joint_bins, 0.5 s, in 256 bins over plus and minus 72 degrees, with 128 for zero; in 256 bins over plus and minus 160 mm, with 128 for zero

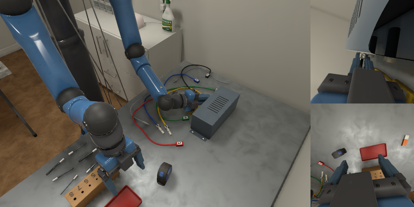R joints 11 31 94 0 -112 -6, 618 -316 989, 22 -4 -98, -7 -100 2, 94. L joints -23 14 65 -77 -79 17, 589 235 852, 50 83 -26, -1 -29 -96, 17. Torso joints 685. Base. Camera 868 -449 1553, -47 52 -71, 77 63 -5

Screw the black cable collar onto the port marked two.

128 128 128 128 128 128 255 128 128 127 127 127 129 87 128 128 128 128
